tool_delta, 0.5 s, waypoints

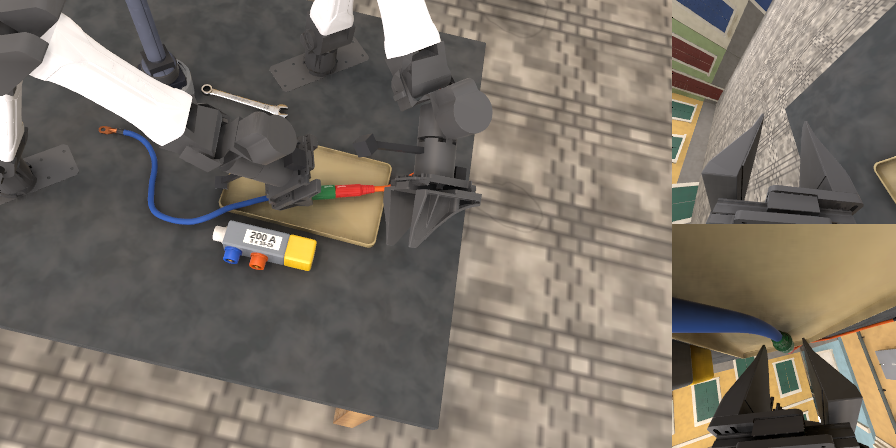R 29 838 438, 76 64 13, -10 -9 99, 46. L 160 684 289, -7 39 -92, -40 83 38, 51. Camera 867, 9 91 41, 100 -10 0

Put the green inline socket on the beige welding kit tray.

R449507464500499500500 L500500500500501500500
